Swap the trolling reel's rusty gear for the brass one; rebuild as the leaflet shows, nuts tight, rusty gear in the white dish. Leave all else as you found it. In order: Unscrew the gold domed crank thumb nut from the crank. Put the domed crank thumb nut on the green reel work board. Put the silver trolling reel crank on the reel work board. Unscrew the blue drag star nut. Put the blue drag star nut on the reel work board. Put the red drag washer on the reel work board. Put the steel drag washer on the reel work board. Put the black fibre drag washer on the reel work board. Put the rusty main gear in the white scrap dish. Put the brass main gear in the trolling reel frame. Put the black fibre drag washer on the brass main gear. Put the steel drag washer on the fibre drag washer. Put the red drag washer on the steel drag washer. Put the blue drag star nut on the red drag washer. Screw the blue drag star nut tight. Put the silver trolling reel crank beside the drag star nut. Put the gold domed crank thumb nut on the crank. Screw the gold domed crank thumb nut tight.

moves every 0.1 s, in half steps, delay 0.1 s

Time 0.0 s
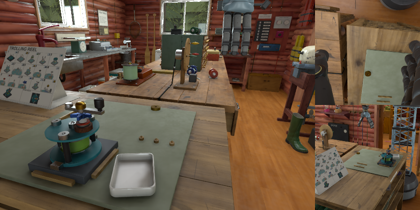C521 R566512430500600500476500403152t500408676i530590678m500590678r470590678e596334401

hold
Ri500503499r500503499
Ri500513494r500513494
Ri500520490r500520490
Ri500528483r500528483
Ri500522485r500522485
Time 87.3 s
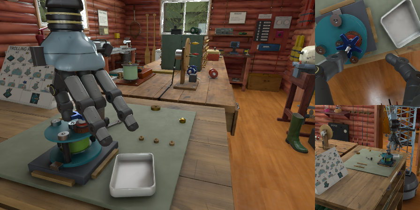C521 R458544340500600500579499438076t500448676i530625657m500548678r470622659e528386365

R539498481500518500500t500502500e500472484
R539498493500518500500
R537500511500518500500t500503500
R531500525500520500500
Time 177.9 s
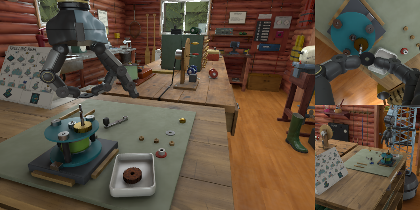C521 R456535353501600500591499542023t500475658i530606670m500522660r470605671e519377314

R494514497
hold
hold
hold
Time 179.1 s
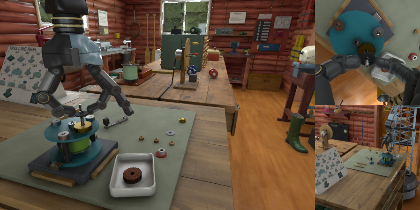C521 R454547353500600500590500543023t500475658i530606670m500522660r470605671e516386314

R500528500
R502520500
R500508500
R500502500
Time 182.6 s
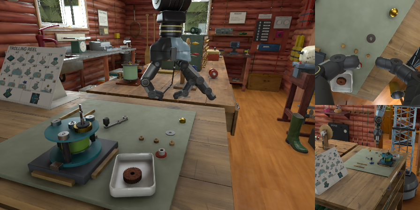C521 R508549387500600500600500507029t500473658i530625657m500525660r470624657e528369352

R509592505
R500574498
R500548498
R500524500
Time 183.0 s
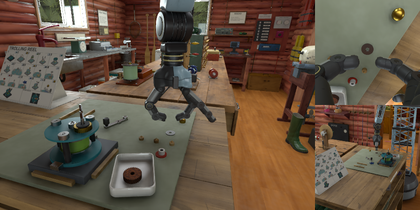C521 R510567389501600500600499506029t500473658i530625657m500525660r470624657e526385360

R502510500
hold
hold
hold
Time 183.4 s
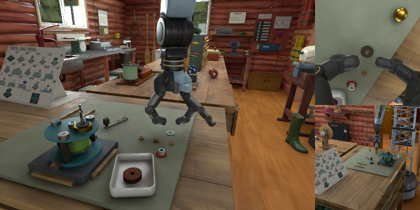C521 R510569389500600500600500506029t500473658i530625657m500525660r470624657e526388362

hold
R500510500
R500522500
R500532500
R502534500
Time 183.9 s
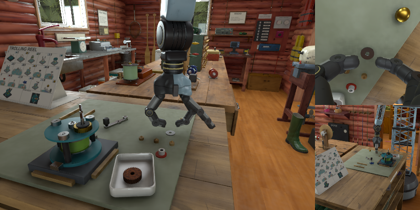C521 R510572389500600500600500506029t500473658i530625657m500525660r470624657e526390362

R502528498
R500522498
hold
R500504500
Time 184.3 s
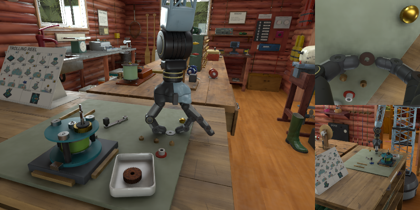C521 R511577389500600500600500506029t500473658i530625657m500525660r470624657e525396363

Rt500502500m500498500
Rt500505500m500495500
hold
Rt500504500m500495500
Rt500499499m500498499
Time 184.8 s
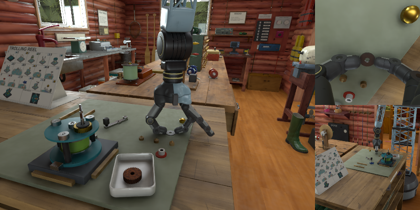C521 R510578389500600500600500506023t500476658i530625657m500522660r470624657e526397364

Rt500501499i500497503m500496498r500495504
Ri500494505r500493506
Rt500503499i500492506m500496498r500492506
Ri500493505r500492506
Ri500492506r500492506
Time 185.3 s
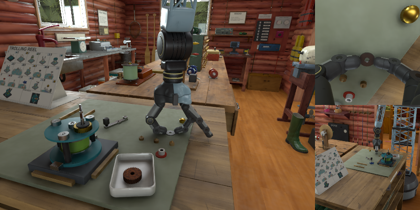C521 R511578389500600500600500506023t500475658i530619662m500521660r470618662e526397364

Ri500492505
Ri500492505r500494504
R500494500i500494504r500494504
R500484500
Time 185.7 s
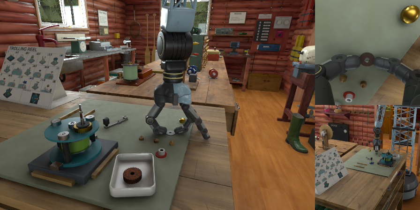C521 R511578389500600500600500506023t500475658i530609668m500521660r470611668e526397364

R500462500
R500442500
R500418500e512424490
R500402498e513410478
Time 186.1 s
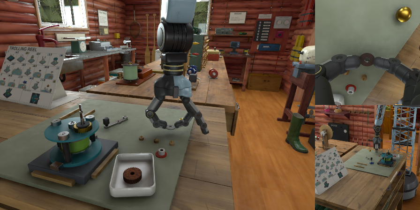C521 R510571389500600500600500506023t500475658i530606671m500521660r470606671e526390363

R496392497
R489392492500498500500
R469402479500494498500
R448416466500490498500
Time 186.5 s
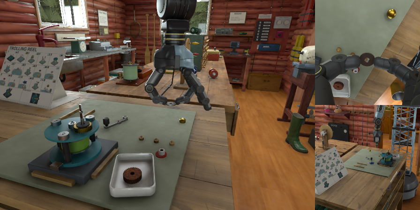C521 R509549388499600500600501507023t500475658i530606671m500521660r470606671e530370357

R428442454500486498500
R415466446500482498500
R409488441500482498500
R405496440500482500500
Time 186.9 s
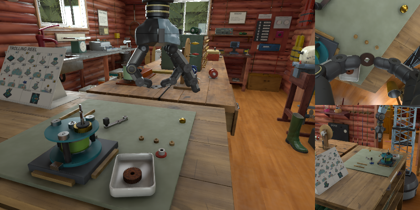C521 R498536381500600500599500515023t500475658i530606671m500521660r470606671e527363338

R407500441500482500500
R407498443500482500500
R407498441500482502500
R409498441500482502500
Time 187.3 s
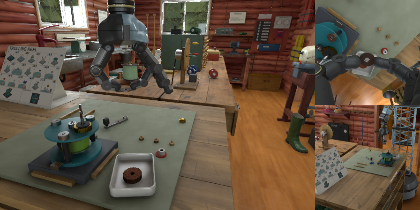C521 R476535366501600500596499529023t500475658i530606671m500521660r470606671e522369323

R415498446500484502500
R424500451500486500500
R450508469500490500500
R476516485
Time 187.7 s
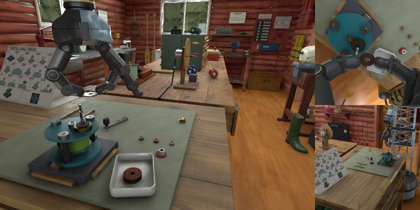C521 R458535355501600500591499541023t500475658i530606671m500521660r470606671e519376314

R494514497500498502500
R498504500
R500498500500500502500
hold
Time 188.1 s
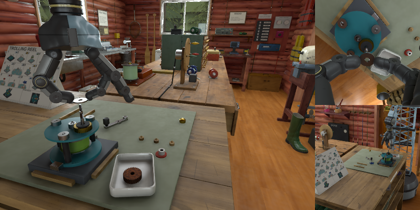C521 R454537353501600500590499543023t500475658i530606671m500521660r470606671e518380313

R500500502
R500506502
R498514502
R498522500
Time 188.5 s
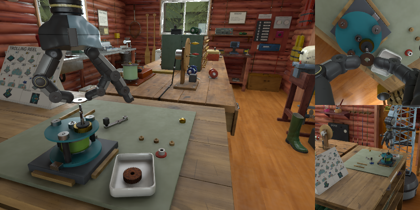C521 R454537353500600500590500543023t500475658i530606671m500521660r470606671e518380313

R500526500
R502532500
R502536500
R500538500
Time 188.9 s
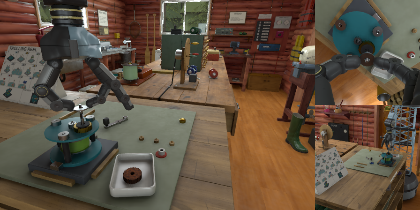C521 R454543353500600500590500543023t500475658i530606671m500521660r470606671e517385314

R500538500
R500528500i500499500m500496499r500499500
R502520500
R500508500
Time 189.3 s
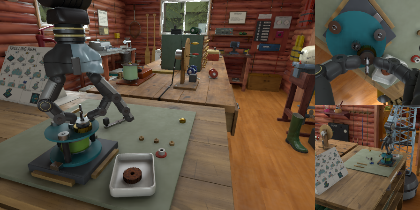C521 R454551353500600500590500543021t500476658i530606671m500520659r470606671e516391315

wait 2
R500500500
Rt500501499m500498499
Rt500499500m500499500
Rm500501500
Rt500499500
Rt500498500i500503498m500503500r500504498
Rt500496500i500511493m500505500r500511493
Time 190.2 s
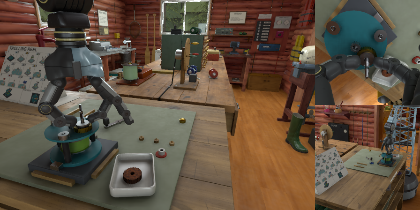C521 R454552353500600500590500543022t500475658i530605671m500521660r470605671e515392315

Rt500497500i500513492m500505500r500515490
Ri500512492r500513491
Ri500509493r500509493
Ri500506495r500505496
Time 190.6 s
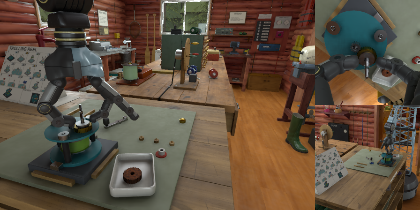C521 R454552353500600500590500543030t500472658i530619662m500526660r470621660e515392315

R500492500
R500480500i500502498r500502498
R500462500
R500444500
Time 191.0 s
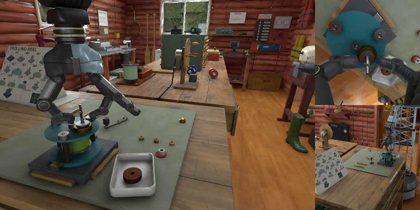C521 R454549353500600500590500543031t500472658i530624658m500526660r470624658e516390315

R506434501t500501500i500503497m500499500r500503497
R512434502500502500500
R538452505500508500500
R571482510500516500500
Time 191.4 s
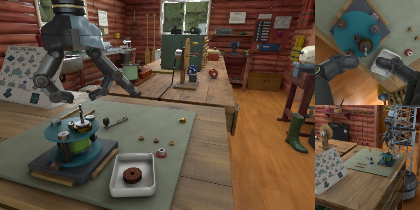C521 R456536353499600500591501542030t500472658i530622659m500525660r470622660e518379313

R597504514500522498500
R607512515498524498500
R607512515498524500500
R607516515500524500500
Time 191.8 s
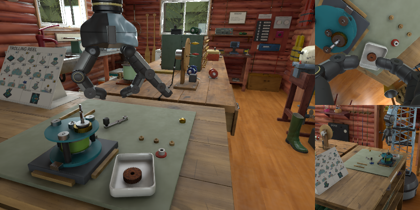C521 R476536356500600500596500527029t500472658i530622659m500525660r470622659e522369316

R601528514500524498500
R593548511500522498500
R573570510500516498500
R551588509498510500500
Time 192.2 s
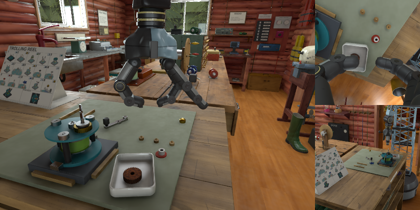C521 R497544358500600501599500510029t500472658i530622659m500525660r470622659e524365326

R530598504498506500500
R512596502
R502578498
R500552498
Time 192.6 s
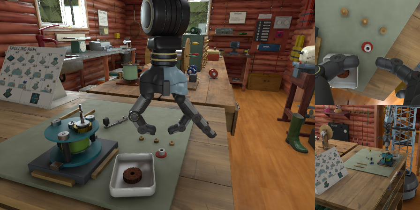C521 R502564359500600500600500507029t500472658i530622659m500525660r470622659e521380339

R500526500
R500510502
hold
hold
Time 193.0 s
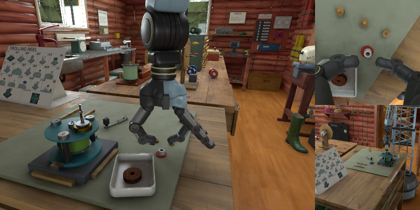C521 R502569359500600500600500507029t500472658i530622659m500525660r470622659e520387341

R500498500
hold
R500500500
R500512498
R500522498
R500530498
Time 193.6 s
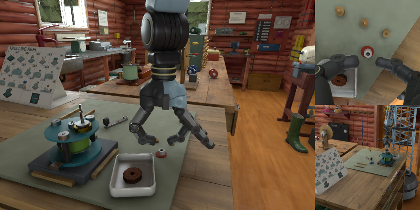C521 R502570359500600500600500507029t500472658i530622659m500525660r470622659e520388341

R500532500
R500530500
R500522500
R500512500
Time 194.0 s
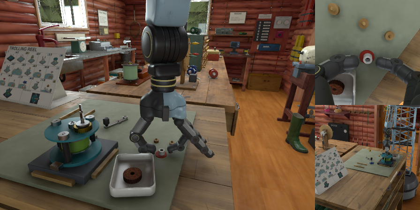C521 R502576359500600500600500507029t500472658i530622659m500525660r470622659e519394342

hold
hold
Rt500501500i500502498m500499500r500503497
Rt500504500m500495500
hold
